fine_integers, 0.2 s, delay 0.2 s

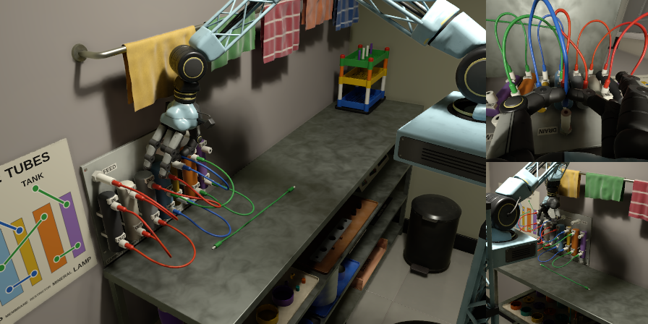R 698 474 294, 11 14 -98, -12 98 12, 1, tips 0 -14 158, 30 96 176, 0 10 160, -30 96 175. Base. Camera -221 1161 867, 62 -64 -46, -73 -68 -4
69785,47425,29439,-1720,30074,1991,83,0,-1445,15797,3034,9632,17560,0,968,16050,-3034,9598,17548,0,0,0

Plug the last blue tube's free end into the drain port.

70584,47711,29394,-1392,29706,2024,0,0,-845,15497,3034,9422,17647,0,69,15553,-3034,9486,17643,2,0,0
